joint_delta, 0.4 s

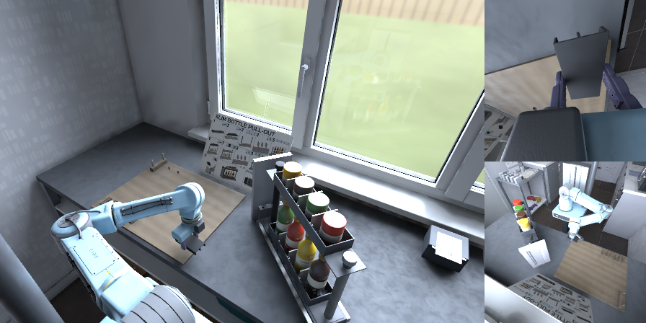R joints -87 97 -89 127 60 114 17, 398 223 71, 2 0 -100, -100 7 -2, 48. Torso joints 587. Base. Camera -80 -275 886, 69 43 -58, 54 -84 1

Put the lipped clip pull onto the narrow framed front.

R535552428489449579835491 B500500500
